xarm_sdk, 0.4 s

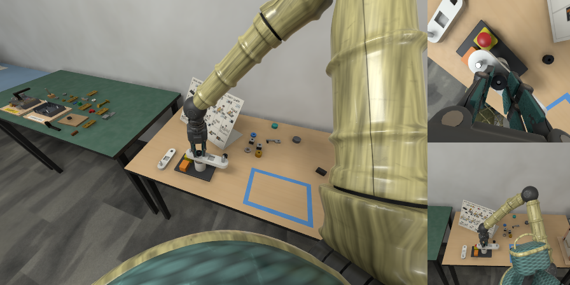R 628 -93 144, 1 1 -100, -15 -99 -1, 27. Base. Head -16 45. Camera 128 -23 698, 68 -19 -71, -27 -96 0
arm.set_servo_cartesian([627.8, -93.5, 143.9, -179.5, -0.4, -8.8])
arm.set_gripper_position(202)
base.move(0.0, 0.0, 0.0)
head.move(-15.9, 45.0)

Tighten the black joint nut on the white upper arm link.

arm.set_servo_cartesian([627.2, -92.6, 142.5, -180.0, -0.1, -62.9])
arm.set_gripper_position(143)
base.move(-0.1, 0.0, 0.0)
head.move(-15.8, 45.0)
